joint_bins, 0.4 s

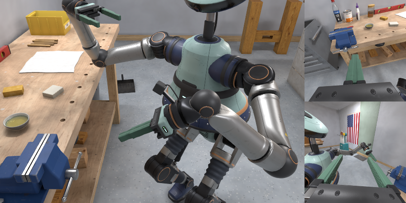R joints 63 47 2 98 -43 90 -17, 341 -210 1206, -4 100 -7, 100 4 -5, 80. L joints 64 41 -33 105 -101 72 -5, 544 119 1016, 55 -66 -51, -79 -61 -6, 0. Torso joints 207. Camera 841 534 1461, -58 -60 -55, -72 69 0

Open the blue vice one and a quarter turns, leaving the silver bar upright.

128 128 128 128 128 128 128 255 155 92 108 65 128 138 106 0 128
